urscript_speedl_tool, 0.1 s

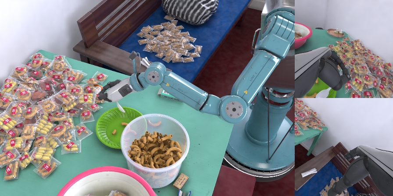R 96 803 1306, 0 100 0, -93 0 38, 96, tips 15 -12 123, 21 106 124, 4 106 125. L -156 936 852, -62 57 54, 57 -15 81, 0, tips 21 -40 106, 20 -51 106, 7 -45 63. Camera 1085, 0 75 66, 100 -1 0

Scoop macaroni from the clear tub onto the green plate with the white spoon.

speedl(in_tool([0.000, 0.000, 0.000, 0.00, 0.00, 0.00]), a=5) # right
rq_move(0) # right
set_thumb([0.000, 0.000, 0.000]) # right
set_index([0.000, 0.000, 0.000]) # right
set_middle([0.000, 0.000, 0.000]) # right
speedl(in_tool([-0.042, 0.109, 0.005, -0.08, -0.62, -0.24]), a=5) # left
rq_move(255) # left
set_thumb([0.000, 0.000, 0.000]) # left
set_index([0.000, 0.000, 0.000]) # left
set_middle([0.000, 0.000, 0.000]) # left
